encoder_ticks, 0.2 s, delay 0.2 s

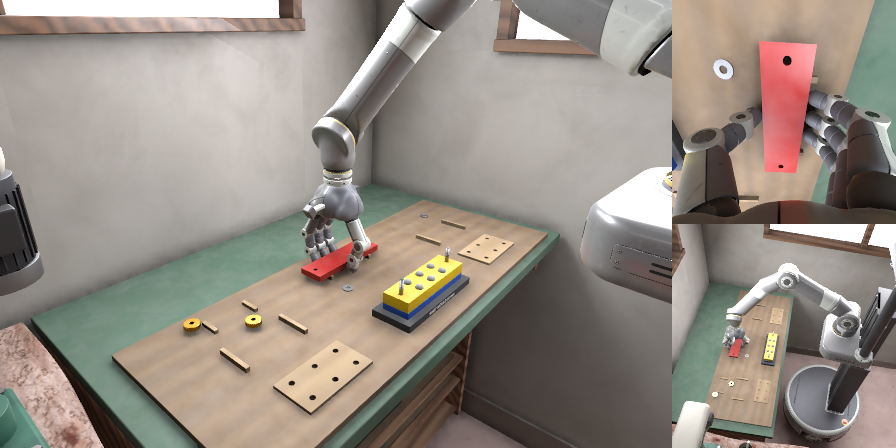R joints 0 57 12 88 -28 43 3, 661 85 38, 0 0 -100, 100 10 0, 59, tips 0 -43 176, 30 40 178, 0 40 178, -30 40 178. Torso joints 824. Base. Camera -1 708 516, 67 -62 -40, -68 -73 0
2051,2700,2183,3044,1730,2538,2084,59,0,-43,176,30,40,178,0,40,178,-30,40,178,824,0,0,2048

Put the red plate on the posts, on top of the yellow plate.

2051,2697,2183,3045,1730,2539,2083,35,0,-6,165,30,19,174,0,19,174,-30,19,174,824,0,0,2048
